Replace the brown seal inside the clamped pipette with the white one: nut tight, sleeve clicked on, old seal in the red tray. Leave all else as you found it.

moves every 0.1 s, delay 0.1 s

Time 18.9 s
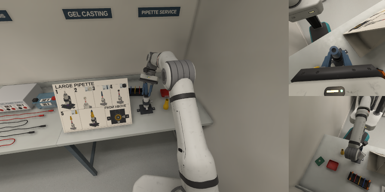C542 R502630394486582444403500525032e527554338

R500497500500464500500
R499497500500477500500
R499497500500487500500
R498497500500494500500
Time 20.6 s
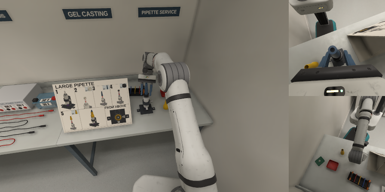C542 R502630395487582444403500524045e524557339

R499500501501549500500
R498499502500549500500
R499499502500549501500
R500499502500549501500
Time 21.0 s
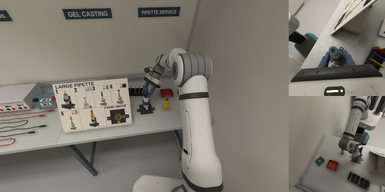C542 R501631395453582468445500583045e534545331

R500499502500549501500
R500500502500549500500
R500500502501549500500
R500499502501548500500
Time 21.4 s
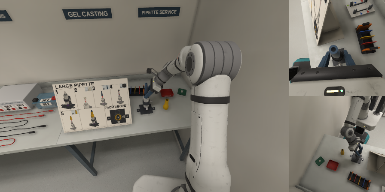C542 R501631396443582509516501599045e537532315

R501499502500547500500
R502500502500542500500
R502500501500534500500
R501500501500523500500
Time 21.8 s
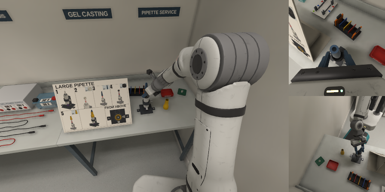C542 R501631397461582541573500568045e534524301

R500500500500513500500
R500499501501506500500
hold
hold
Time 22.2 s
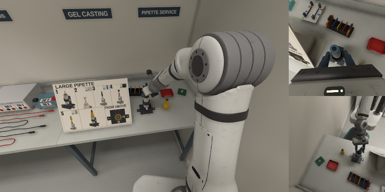C542 R502630397469582548584500554045e533523298

R500501500499500500460
R500500500499499500460
R500500500500494500460
R500500499501488500460
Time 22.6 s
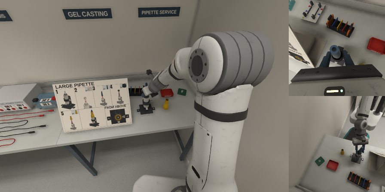C542 R502631397468582547583500556036e533523298

R499500499500478500500
R499500499500467499500
R499499499500455499500
R499499498500447499500
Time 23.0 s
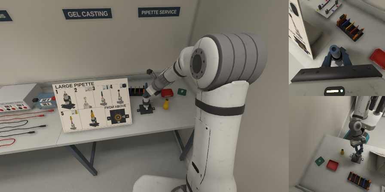C542 R501630397452582531556501583032e535525302

R499499498501444499500
R500499498501443499500
R500499498501443500500
R501499498501443500500
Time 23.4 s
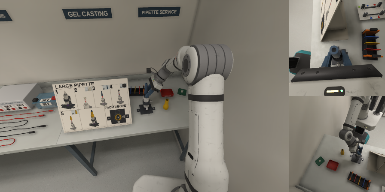C542 R501630395445582485475501597032e537535320

R501498498501443500500
R502498499501443500500
R502498499501443500500
R502497499501445500500
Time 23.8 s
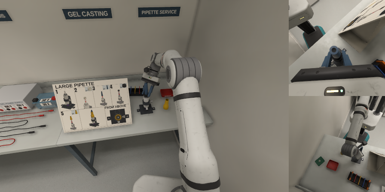C542 R502630395475582448410500545032e530551335

R501497500501453500500
R501497500501464500500
R500497500500476500500
R500497500500486500500
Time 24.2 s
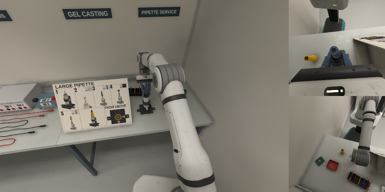C542 R503630394510582443401500483032e520559340

R499497500501494500500
hold
hold
R499498500500500500513
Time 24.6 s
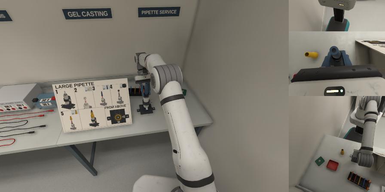C542 R503630394514582445403500475032e518559339

R499499500
R499500500501503500500
R500501500501507500500
R500500500500517500500
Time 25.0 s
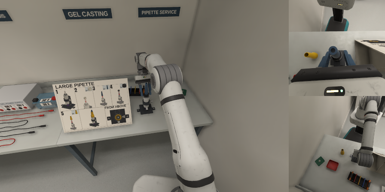C542 R502630395512582444402500478045e518559340

R499500500500528500500
R499500501500538500500
R498500500500545501500
R498500500500549501500
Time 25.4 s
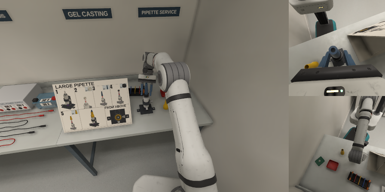C542 R502630395487582445403500524045e524557339

R499499501500550501500
R499499502500549501500
R499499502500549500500
R499499502500549500500
